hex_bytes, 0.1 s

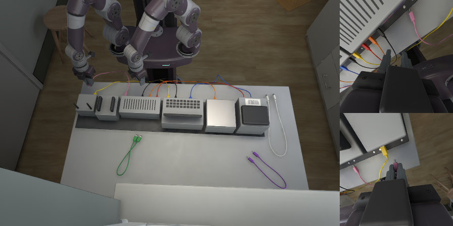R -450 1052 653, -2 99 -11, -97 1 24, 10. L -177 1031 651, 0 100 1, -61 -1 79, 31. Base. Camera 1139, -2 91 41, 100 2 0

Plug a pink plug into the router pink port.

8108667FA8017F7756F0B86681C8137F78088F0AC1800800800
